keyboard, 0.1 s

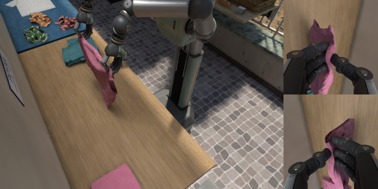R -359 675 1009, -34 91 -23, 76 41 51, 0, tips 0 -7 143, 23 11 147, 0 11 145, -23 11 147. L -167 675 722, -34 91 -23, -76 -41 -51, 1, tips 0 7 143, 23 -12 147, 0 -11 146, -23 -11 146. Base. Camera 1898, -1 77 64, 100 1 0

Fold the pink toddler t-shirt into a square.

R> a11 s9 j1 x1 L> a12 r1 s9 j1 x1
